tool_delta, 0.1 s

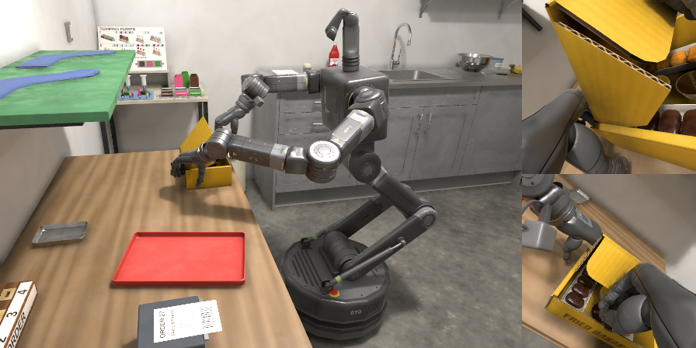R -114 468 1267, -5 99 -9, -96 -7 -28, 0, tips 15 41 124, 21 51 126, 4 48 124, -12 51 122, -27 53 109. L -227 550 1156, -21 97 15, 80 26 -54, 62, tips 15 -8 125, 21 -85 125, 4 -85 125, -12 -86 122, -27 -88 109. Base. Camera 595, 1 42 91, 100 -2 0

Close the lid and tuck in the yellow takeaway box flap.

R499500501501500500500t501504499i499497499m500501500r500500500l500500500 L500500500500500500499t500500500i500501501m500500501r500500500l500500500
